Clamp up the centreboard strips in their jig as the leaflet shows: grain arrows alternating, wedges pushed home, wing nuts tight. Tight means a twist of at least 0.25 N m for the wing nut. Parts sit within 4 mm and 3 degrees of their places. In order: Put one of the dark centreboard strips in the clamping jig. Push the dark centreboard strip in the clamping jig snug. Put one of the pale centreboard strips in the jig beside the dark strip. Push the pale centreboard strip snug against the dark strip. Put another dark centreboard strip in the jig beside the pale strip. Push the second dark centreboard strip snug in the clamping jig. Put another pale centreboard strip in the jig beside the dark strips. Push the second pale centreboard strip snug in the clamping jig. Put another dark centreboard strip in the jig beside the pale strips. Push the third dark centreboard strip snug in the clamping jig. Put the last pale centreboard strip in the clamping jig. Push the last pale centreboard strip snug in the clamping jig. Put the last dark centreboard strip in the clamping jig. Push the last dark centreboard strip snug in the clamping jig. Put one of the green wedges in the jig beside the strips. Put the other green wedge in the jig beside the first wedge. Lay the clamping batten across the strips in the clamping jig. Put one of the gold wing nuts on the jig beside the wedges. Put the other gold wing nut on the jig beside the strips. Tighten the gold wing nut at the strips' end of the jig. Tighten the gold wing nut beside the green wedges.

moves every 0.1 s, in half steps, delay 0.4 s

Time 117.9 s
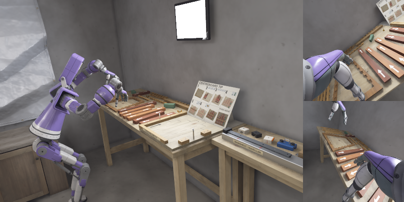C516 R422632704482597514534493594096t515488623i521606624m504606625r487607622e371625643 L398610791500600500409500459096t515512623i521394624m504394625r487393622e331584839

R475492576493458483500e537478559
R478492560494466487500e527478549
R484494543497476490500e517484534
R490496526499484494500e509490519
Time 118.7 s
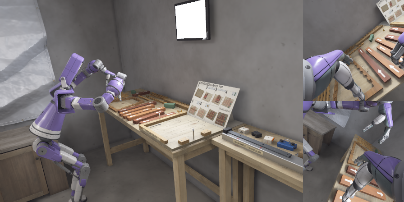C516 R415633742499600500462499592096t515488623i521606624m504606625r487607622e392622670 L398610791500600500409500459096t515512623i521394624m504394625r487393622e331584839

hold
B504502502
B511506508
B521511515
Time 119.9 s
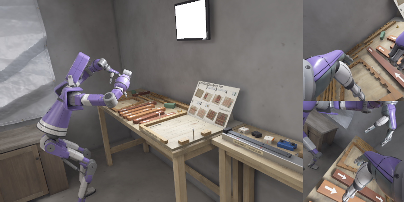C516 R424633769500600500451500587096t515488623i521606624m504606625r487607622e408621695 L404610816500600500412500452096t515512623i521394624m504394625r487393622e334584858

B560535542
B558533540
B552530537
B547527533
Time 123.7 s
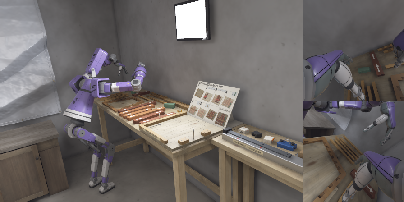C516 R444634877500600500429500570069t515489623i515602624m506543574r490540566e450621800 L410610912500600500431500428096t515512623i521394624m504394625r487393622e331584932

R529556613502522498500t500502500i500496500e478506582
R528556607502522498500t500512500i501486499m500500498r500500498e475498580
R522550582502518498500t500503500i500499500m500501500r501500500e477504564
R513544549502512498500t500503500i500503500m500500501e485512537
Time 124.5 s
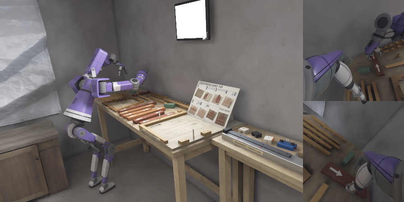C516 R454655916499600499451500587034t515512625i516578625m506544573r490540565e444625830 L410610912500600500431500428096t515512623i521394624m504394625r487393622e331584932

hold
hold
R500516500
R498532500
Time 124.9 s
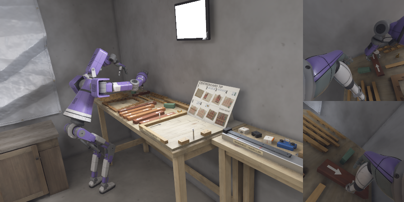C516 R454660918500600500452500588038t515511625i515583626m506544574r490540566e443627832 L410610912500600500431500428096t515512623i521394624m504394625r487393622e331584931

R498542500
R500540500
R500532498
R500522500
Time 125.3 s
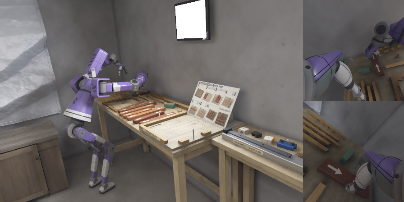C516 R454662918500600500452500588038t515511625i515583626m506544574r490540566e443628832 L410610912500600500431500428096t515512623i521394624m504394625r487393622e331584932

R500512500
hold
hold
hold
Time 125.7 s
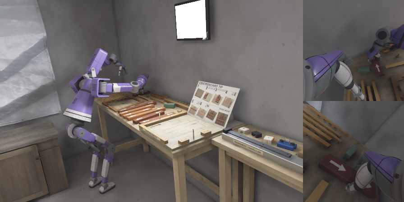C516 R454669918500600500452500588038t515511625i515583626m506544574r490540566e443632831 L410610912500600500431500428096t515512623i521394624m504394625r487393622e331584932

Rt500506500i500495500
Rt500511500i500489500
Rt500512500i500488500
Rt500504499i500496499
Rt501511498i501488498m500500498r500500498
Rt502523494i503477494m500500497r500500497
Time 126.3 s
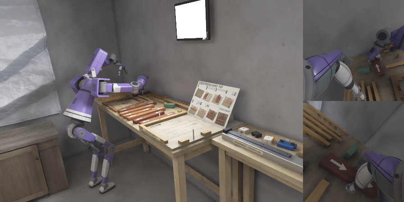C516 R454671918500600500452500588037t515511625i515583626m506544574r490540566e443633831 L410610912500600500431500428096t515512623i521394624m504394625r487393622e331584932

Rt502529492i503472492m500500497
Rm500500497r500500497
Rt502530491i503470491m500500497r500500497
Rm500500497
Rm500500497r500500497
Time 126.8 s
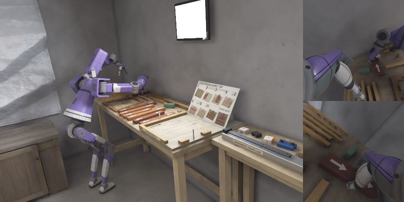C516 R454671918500600500452500588026t515519624i515575625m506544572r490540564e443633831 L410610912500600500431500428096t515512623i521394624m504394625r487393622e331584932

Rt502529492i505471492m500500497
R500486500
R500464500t502527493i505473493m500500497r500501498
R498436500t501526493r500501498
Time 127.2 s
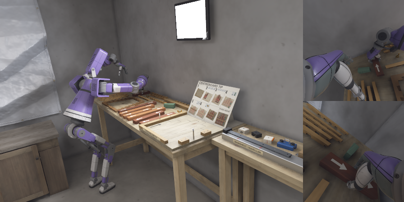C516 R454671918500600500452500588025t515520624i514575625m506544569r490540561e443633831 L410610912500600500431500428096t515512623i521394624m504394625r487393622e331584932

R498412500i503474493m500501498
R498402500m500501498r500501499e501444510
R500410500t503526493i502473493r500501499
R500428500
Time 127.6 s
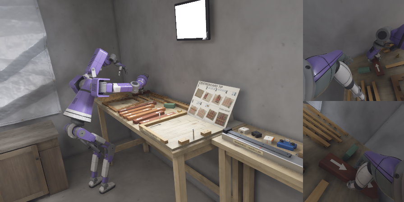C516 R454668918500600500452500588025t515520624i515575625m506544565r490541558e443632831 L410610912500600500431500428096t515512623i521394624m504394625r487393622e331584932

R500450500
R500470500
hold
R500496500
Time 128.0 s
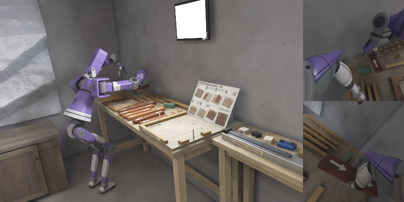C516 R454650918500600500452500588025t514520624i516575625m506545563r490542557e443622833 L410610912500600500431500428096t515512623i521394624m504394625r487393622e331584932

hold
hold
Rt503525493i502474493r500501500 B499499499
B498496498
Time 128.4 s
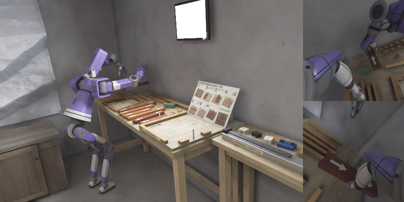C516 R454643918500600500452500588025t515520624i516575625m506545562r490542556e443618834 L410610912500600500431500428096t515512623i521394624m504394625r487393622e331584932

B496493496
B494489494
B492485492
B491480490
B489477488
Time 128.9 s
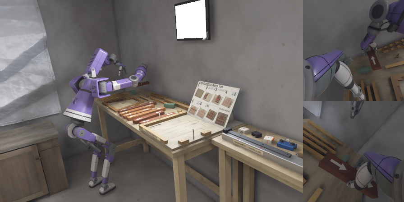C516 R454642917500600500452500588025t515520624i515575625m506545562r490543556e443618834 L411610911500600500431500428096t515512623i521394624m504394625r487393622e331584931

B487474486
Rt501525494i504475494 B485471484
R498498498 B484469483
B482466482
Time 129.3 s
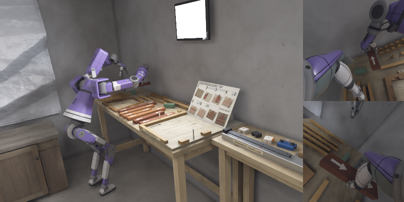C516 R459642908500600500454500589025t516520624i514575625m506545562r490543556e445618825 L415610903500600500429500429096t515512623i521394624m504394625r487393622e336584925

B482465481
B480462479
Rt502526493i503474493 B480461478
B479460478
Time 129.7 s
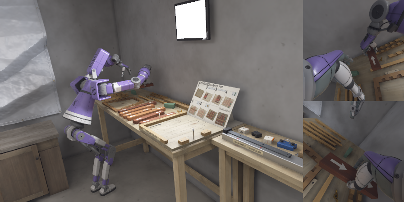C516 R467642890500600500458500591025t515520624i515575625m506545562r490543556e450618807 L423610887500600500426500433096t515512623i521394624m504394625r487393622e345584912

B479459478
Rt502527492i502472492 B479459478
B479460479
Rt503528492 B479460478
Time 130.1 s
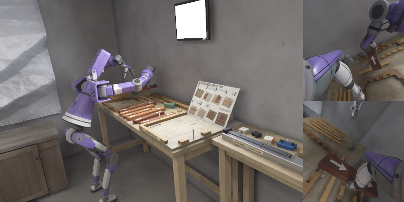C516 R476643865500600500463500593025t515519624i516575625m506545562r490543556e454618784 L432610865500600500422500437096t515512623i521394624m504394625r487393622e355584894

B480461479
B481463480
Rt503527493i504473493 B481464481
B483467482
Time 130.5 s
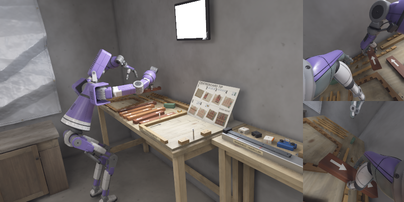C516 R484643838500600500469500595025t515520624i515575625m506545562r490543556e458618758 L440610840500600500419500442096t515512623i521394624m504394625r487393622e366584874

Rt502526493i504474493 B484469483
B486472485
B487475486
Rt502527493i502473492 B489478488
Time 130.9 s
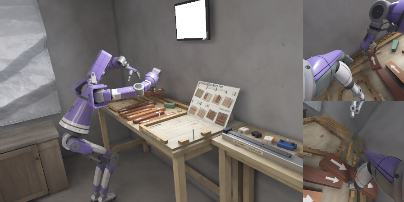C516 R491643812500600500475500597025t515520624i515575625m506545562r490543556e459618733 L447610817500600500415500447096t515512623i521394624m504394625r487393622e374584855

B490481490
B493486493
B495490495
B497494496
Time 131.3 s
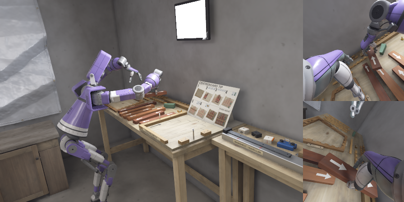C516 R494643792500600500479500598025t515520624i516575625m506545562r490543556e459618715 L451610798500600500413500451096t515512623i521394624m504394625r487393622e380584840

hold
hold
Rt502526493i504474493
hold
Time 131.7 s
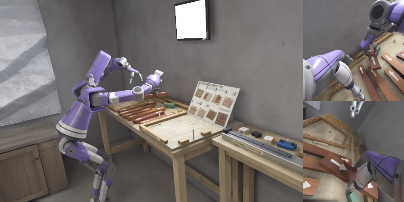C516 R496642781500600500481500598025t515519624i514575625m506545562r490543556e459618705 L452610789500600500412500453096t515512623i521394624m504394625r487393622e383584832

hold
R499498496
R500494486
R499490466500498500500
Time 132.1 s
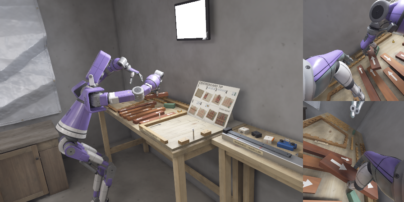C516 R496643780500600500482500598025t515519624i514575625m506545562r490543556e459618704 L453610788500600500412500453096t515512623i521394624m504394625r487393622e383584831

R499490425500494500500
R498496389500490500500
R499498369500490500500
R499500367500490502500
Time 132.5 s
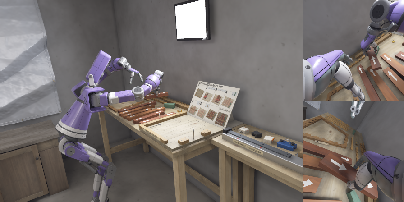C516 R496642779500600500482500598025t515519624i515575625m506545562r490543556e459618703 L453610788500600500412500453096t515512623i521394624m504394625r487393622e383584831

R499498367498488502500e482504404
R497500369498488502500
R499500369498490500500
R499500369500490500500
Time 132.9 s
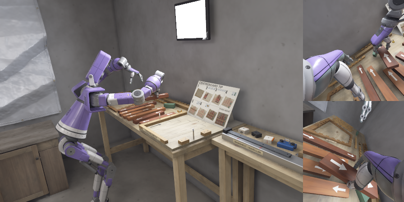C516 R496641759501600500477500597025t515519624i515575625m506545562r490543556e459621687 L453610788500600500412500453096t515512623i521394624m504394625r487393622e383584831

R499498367500490500500
R497500367498488502500
R497500369498488502500
R499500369498490502500e468488448
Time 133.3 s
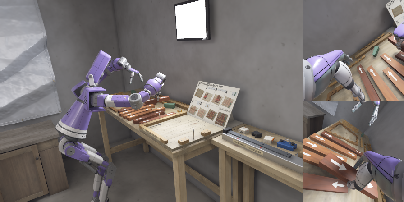C516 R495641733500600500469500595025t515519624i515575625m506545562r490543556e455622668 L453610788500600500412500453096t515512623i521394624m504394625r487393622e383584831

R499500367500490500500e471484452
R499498369500490500500e474484461
R498500389498490500500e478484473
R499500407498492500500e482470476
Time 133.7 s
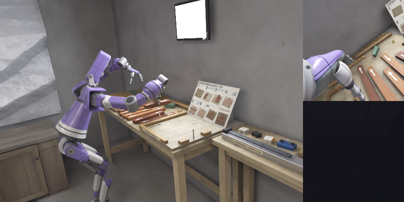C516 R495641706500600500462500593025t515519624i515575625m506545562r490543556e449622654 L453610788500600500412500453096t515512623i521394624m504394625r487393622e383584831

R498504419498494500500e483462480 Le500500500
R498516432498494500500e485476482
R498530448e490494487
R502550469e492504487
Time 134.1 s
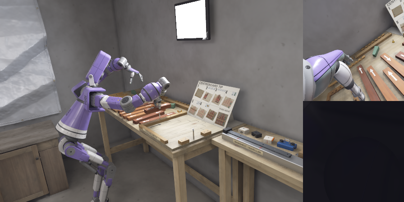C516 R495641680500600501456499590025t515519624i515575625m506545562r490543556e443619646 L453610788500600500412500453096t515512623i521394624m504394625r487393622e383584831

R502560486
R499554496
R500544500
R500524500
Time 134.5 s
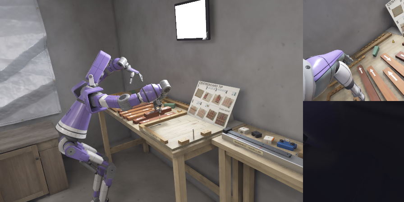C516 R494644666500600500452500588025t515519624i515575625m506545562r490543556e440615642 L453610788500600500412500453096t515512623i521394624m504394625r487393622e383584831

hold
hold
hold
hold
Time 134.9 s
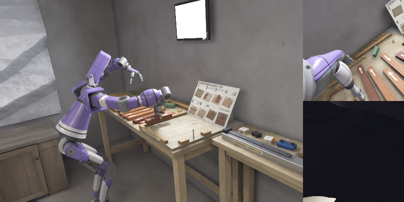C516 R494656664500600500452500588025t515519624i515575625m506545562r490543556e439617640 L453610788500600500412500453096t515512623i521394624m504394625r487393622e383584831

R502512502500498502500
R503526504501498504500
R503538504
R502536502
R500530500
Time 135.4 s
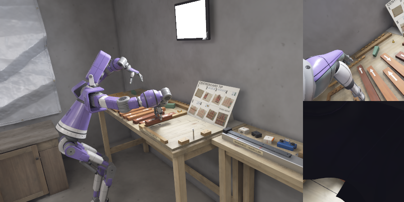C516 R495657664500600500452500588025t515519624i515575625m506545562r490543556e439617640 L453610788500600500412500453096t515512623i521394624m504394625r487393622e383584831

R498520500
R496512499
R492504497
R493502497
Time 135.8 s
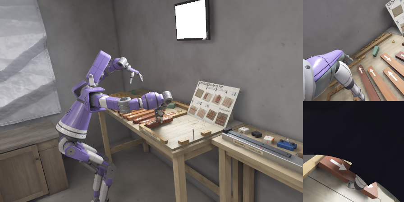C516 R495663665498600500452499588025t515519624i515575625m506545562r490543556e440619641 L453610788500600500412500453096t515512623i521394624m504394625r487393622e383584831

R495502497
hold
hold
Rt501520496i503480496
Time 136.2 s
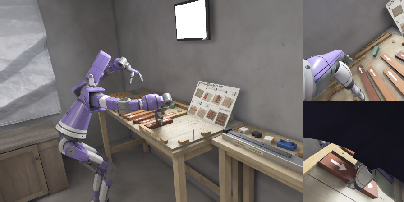C516 R494666664498600500452499588025t515519624i515575625m506545562r490543556e439620640 L453610788500600500412500453096t515512623i521394624m504394625r487393622e383584831

Rt500507499i501493499
Rt500499500i500501500
Rt500499500i500501500
Rt500498500i500501500
R500502500t500498500i500502500
Rt501493500i500505500m500500502r500499501
Rt501494500i500505500m500499506r500498505
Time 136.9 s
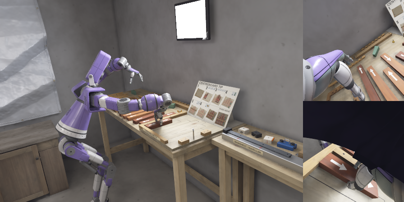C516 R494666664498600500452499588027t514519624i515577625m506545562r490543556e438620640 L453610788500600500412500453096t515512623i521394624m504394625r487393622e383584831

Rt500496500i500503500m500498507r500497507
Ri500501500m500499507r500498507
R500498500502500502500t500501500m500500506r500499505
R502494500513500506500
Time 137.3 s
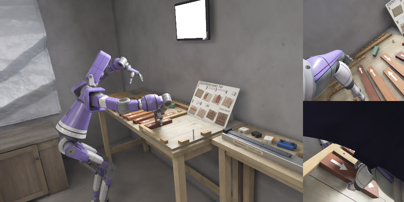C516 R494666664498600500452499588032t514515624i515580625m506545563r490543556e438620640 L453610788500600500412500453096t515512623i521394624m504394625r487393622e383584831

R504490497522500513500
R503490495524500515500i500499500m500500501r500500501
R501494496524498515500m500500501e530496538
R500494500520498511500e521486531
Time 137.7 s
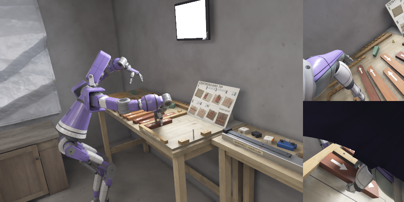C516 R494666664498600501452498588036t515511624i515581625m506543571r490540564e438620640 L453610788500600500412500453096t515512623i521394624m504394625r487393622e383584831

R495492511
R488496518
R486498518
R488500516
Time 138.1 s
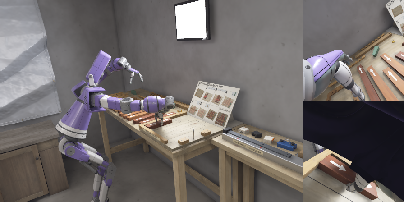C516 R494665664488598517453480586035t515512624i515581625m506543574r490540566e443621646 L453610788500600500412500453096t515512623i521394624m504394625r487393622e383584831

R492500513
hold
R503500495
R510498484
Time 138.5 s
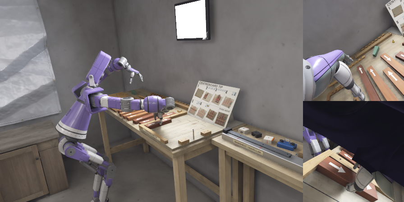C516 R492664667486597521453475585035t515512624i515581625m506543574r490540566e442619645 L453610788500600500412500453096t515512623i521394624m504394625r487393622e383584831

R513498478
R511502478500500502500e518494528
R509504480e523486531
R510500482e519480532
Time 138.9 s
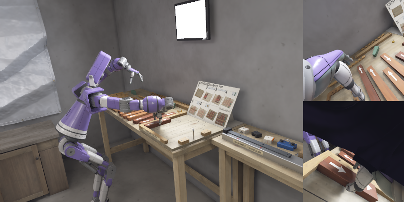C516 R491663668486597521453475585035t515512624i515581625m506543574r490540566e441619643 L453610788500600500412500453096t515512623i521394624m504394625r487393622e383584831

R507506491500500498500
R502510500
hold
R498506500498500500500
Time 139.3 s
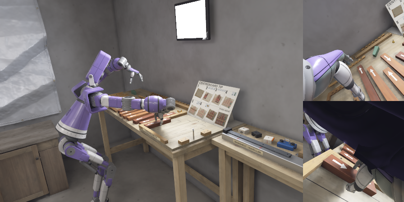C516 R493664664485597521453474584035t515512624i515581625m506543574r490540566e445618649 L453610788500600500412500453096t515512623i521394624m504394625r487393622e383584831

Ri501501500
hold
R500496500t500501500i501500500
R500472500
